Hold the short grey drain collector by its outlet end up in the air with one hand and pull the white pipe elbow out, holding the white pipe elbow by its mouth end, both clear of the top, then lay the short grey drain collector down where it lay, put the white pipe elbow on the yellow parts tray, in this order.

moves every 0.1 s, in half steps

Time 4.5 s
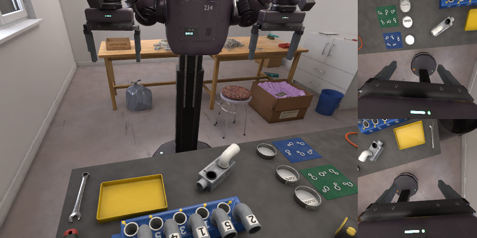C533 R457545390500600500400500494110e428472460 L570545402500600500400500494110e609468468

R501498503 L501498503
hold
R495502503498498499500
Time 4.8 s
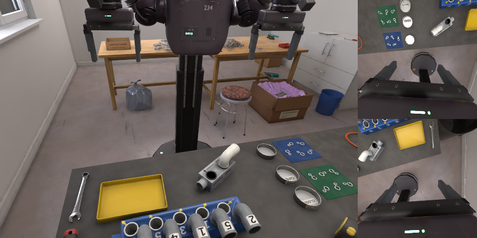C533 R457544390500600500400500494110e429472460 L570545402500600500400500494110e608468468

R489504503499496497500
R483508501497494497500
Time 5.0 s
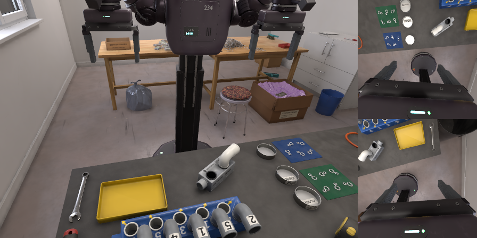C533 R455545390501600500400501492110e427472461 L570545402500600500400500494110e608468468

R475512498495490496500
R469516498494486494500
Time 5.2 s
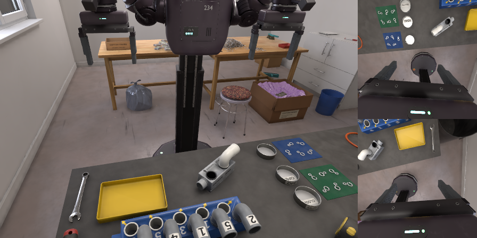C533 R453547389503600498401502488110e425474462 L570545402500600500400500494110e608468468

R465520499492484491500
R462526500490482491500
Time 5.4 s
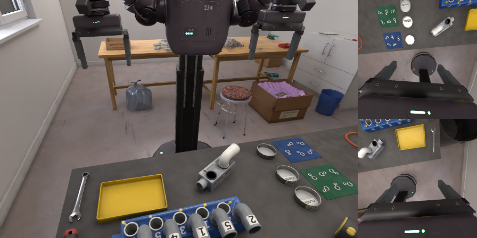C533 R450548389505600496401504484110e420476464 L570545402500600500400500494110e608468468

R460530500489480490500
R461536502487480489500e448544523
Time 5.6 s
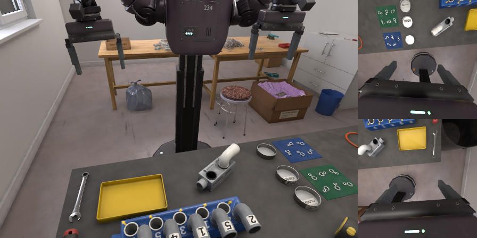C533 R444553389511599492404508474110e415479467 L570545402500600500400500494110e608468468

R463542503485478489500e445552527 L501500503
R467544504481476488500
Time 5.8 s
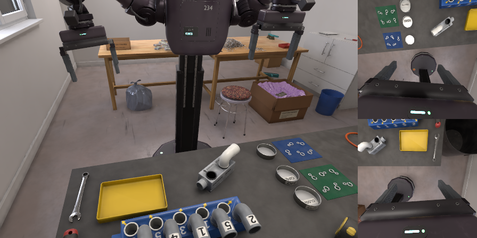C533 R440558389516598487407511466110e408485470 L570545402500600500400500494110e608468468

R473548504478476489500
R479552506476476488500
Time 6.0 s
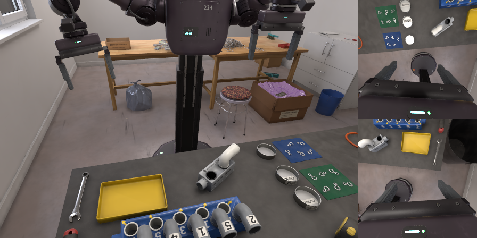C533 R436563389522596481411512456110e402492475 L570545402500600500400500494110e608468468

R487554506475476488500
R498554506473476487500
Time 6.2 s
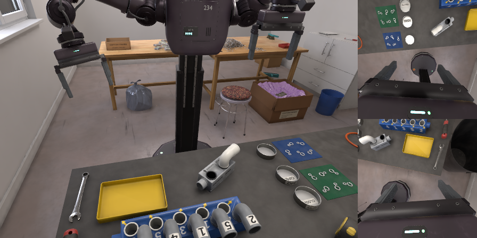C533 R435568389527593476415512449110e397500480 L570545402500600500400500494110e608468468

R507552504470476488500
R516550503468478490500
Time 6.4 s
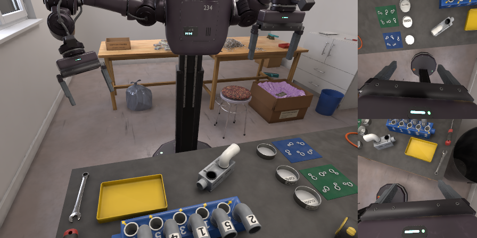C533 R435576389536587467422509438110e393509486 L570545402500600500400500494110e608468468

R526546504468482490500
R533538502466484489500
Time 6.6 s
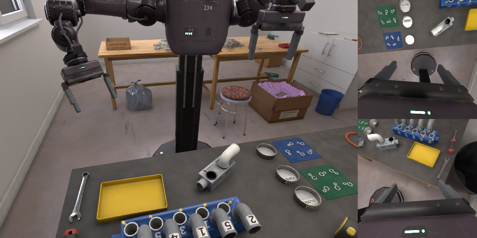C533 R438581389543581460428504431110e391520491 L570545402500600500400500494110e608468468

R540532500465486491500
R544526500465490491500
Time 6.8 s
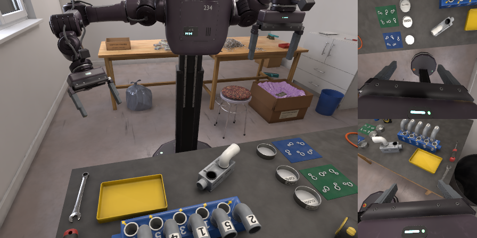C533 R442585389548573452432497427110e391530496 L570545402500600500400500494110e608468468

R547516498467492491500e512580535
R549508497466494493500e519582531
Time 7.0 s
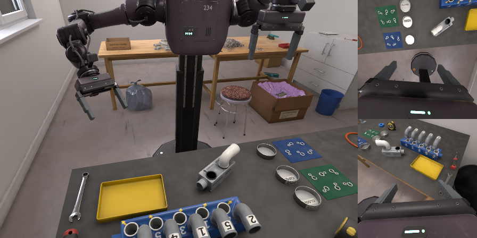C533 R447587388552565445434490426110e392540500 L570545402500600500400500494110e608468468

R550502495468496494500e524578529
R548496494470500495500e528572524
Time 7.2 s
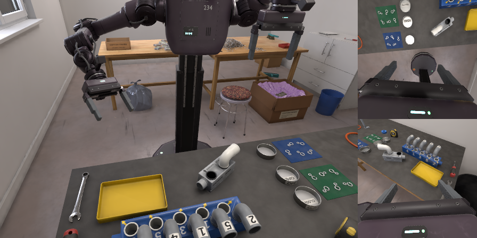C533 R452588388554556438435482426110e395549504 L570545402500600500400500494110e608468468

R546490494472502495500e529566520
R541488496476502496500e530560518
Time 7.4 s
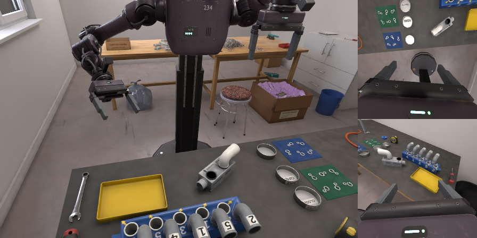C533 R457587387555548432434475429110e398556506 L570545402500600500400500494110e608468468

R537484497478502495500e531552514
R533484496480502496500e530546512
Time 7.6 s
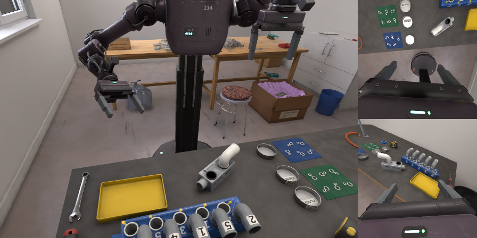C533 R461586386555542428433471432110e401562509 L570545402500600500400500494110e608468468

R528484497484504497500e527538507
R521486499488504498500e523532505
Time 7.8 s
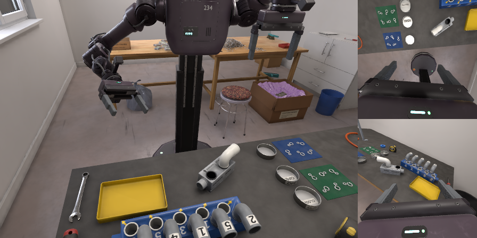C533 R464584385555536424432467435110e404567510 L570545402500600500400500494110e608468468

R517488499490502499500e520524504
R513490500492502499500e515516500
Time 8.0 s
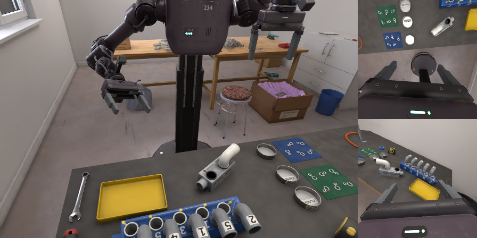C533 R466583385554533423431465437110e407569511 L570545402500600500400500494110e608468468

Re507510498
R503496503
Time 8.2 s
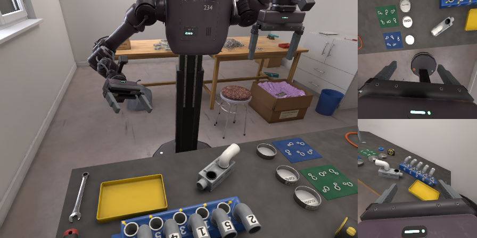C533 R467583385554532422430464438110e408571511 L570545402500600500400500494110e608468468

hold
hold
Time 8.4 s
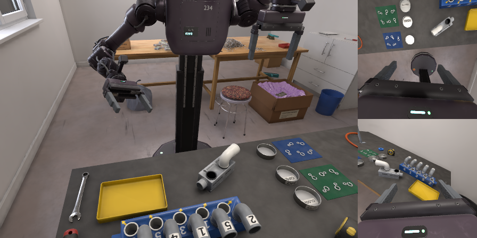C533 R467582385554532422430464438110e408571511 L570545402500600500400500494110e608468468

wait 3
R503498503
R503498505
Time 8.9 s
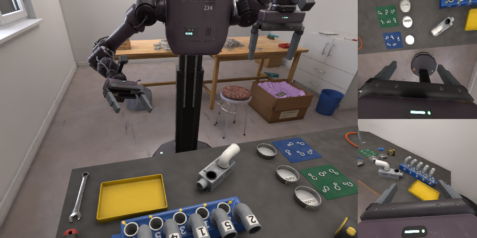C533 R467582385554532422430464438110e408571511 L570545402500600500400500494110e608468468

hold
hold
hold
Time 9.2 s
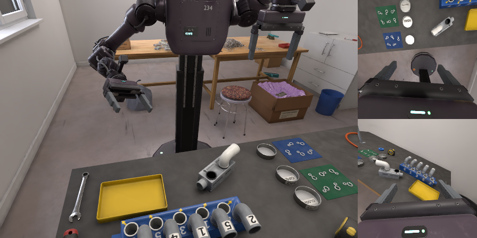C533 R467582385554532422430464438110e408571511 L570545402500600500400500494110e608468468

R514504494499496508460
R530514485500490521460
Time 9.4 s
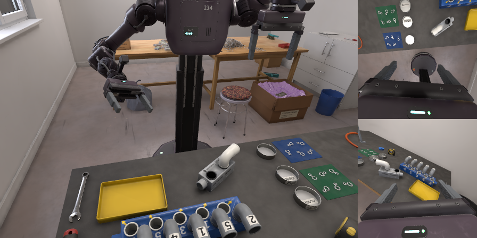C533 R468583384554533422432462437110e407570509 L570545402500600500400500494110e608468468

R547528473498482537460
R558538462499476550500
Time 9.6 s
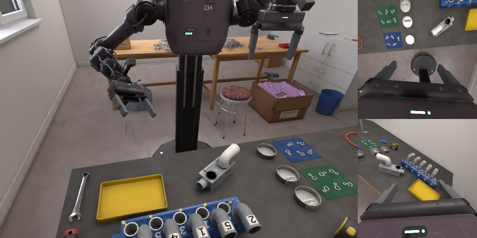C533 R473586381554540426442453433103e406569501 L570545402500600500400500494110e608468468

R566542458499470554460e522508381
R570544458501466555460e544516376
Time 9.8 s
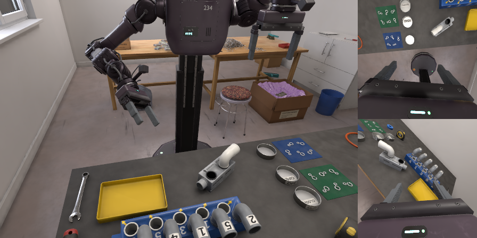C533 R478590377553548430456445429082e407569489 L570545402500600500400500494110e608468468

R574544459501460555465e556508371
R574544459501456555500
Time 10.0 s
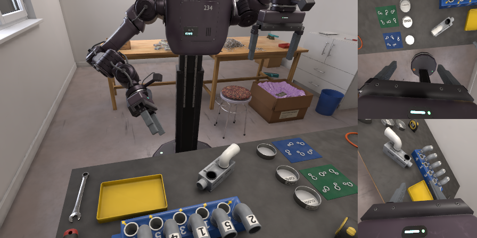C533 R489597371550562440485437423055e413570475 L570545402500600500400500494110e608468468

R575544457502454551500
R575542455504452547500
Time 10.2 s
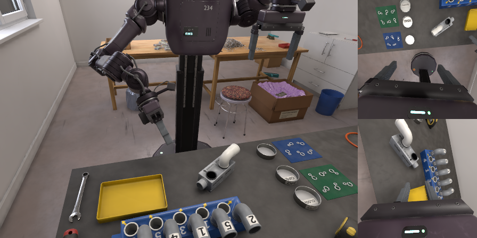C533 R497602366547572449512438423040e422569461 L570545402500600500400500494110e608468468

R572540458503448543500
R567536461504450539500
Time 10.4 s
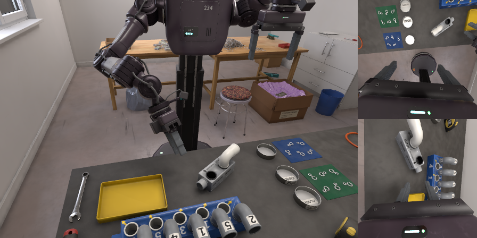C533 R503606362544579457531441425040e432565449 L570545402500600500400500494110e608468468

R552526470505462531500
R533516481502474520500
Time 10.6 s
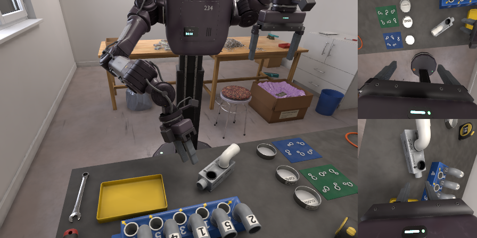C533 R512611357539586468556450434040e442560440 L570545402500600500400500494110e608468469

R515508492501486509500
R504500499
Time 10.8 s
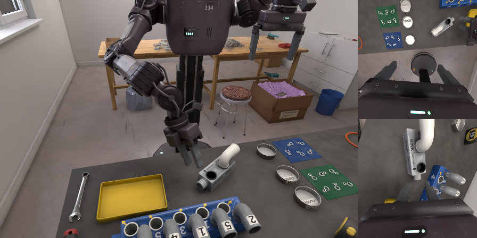C533 R514612356537588471562453437040e446557438 L570545402500600500400500494110e609468469

R499498502499500502500
hold
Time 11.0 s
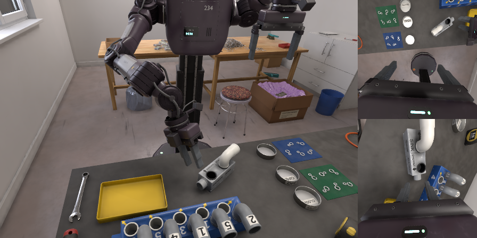C533 R514612356536588471562453437040e446557437 L570545402500600500400500494110e609468469

hold
hold
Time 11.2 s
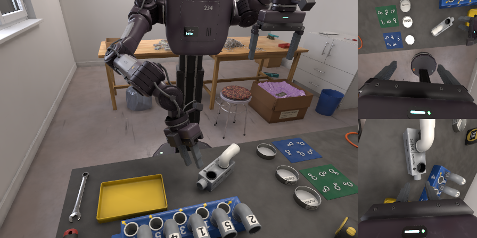C533 R514612356536588470562453437040e446557437 L570545402500600500400500494110e609468469

hold
R499498504
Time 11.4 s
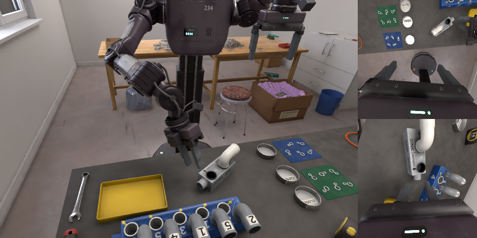C533 R514612356536588470562453437040e446557437 L570545402500600500400500494110e609468469

R497498503
hold
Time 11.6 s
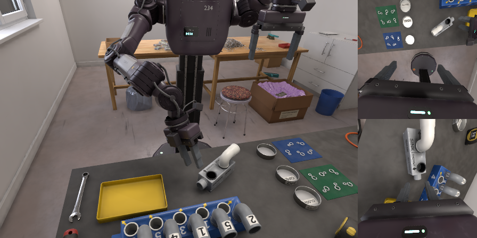C533 R514612356536588470562453437040e446557437 L570545402500600500400500494110e609468469

hold
R502506501
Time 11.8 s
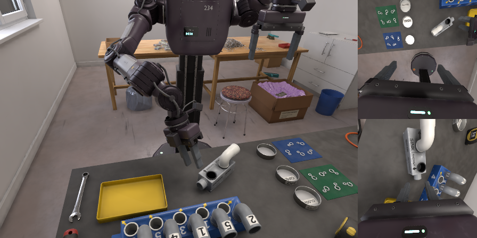C533 R513612355536588470562453437040e446557437 L570545402500600500400500494110e609468469

R505516497
R511528493
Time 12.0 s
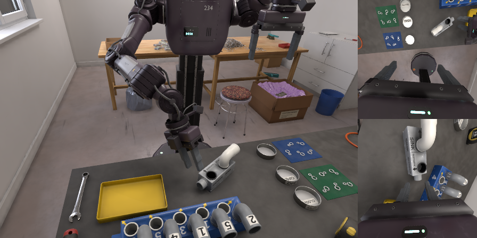C533 R514615355536588470562453437040e447558437 L570545402500600500400500494110e608468469

R516536488
R518538489
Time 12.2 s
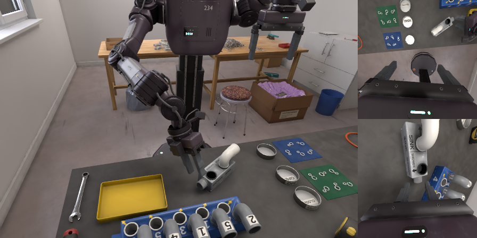C533 R516619353536588471562454437040e450558437 L570545402500600500400500494110e608468469

R516538488
R514536490
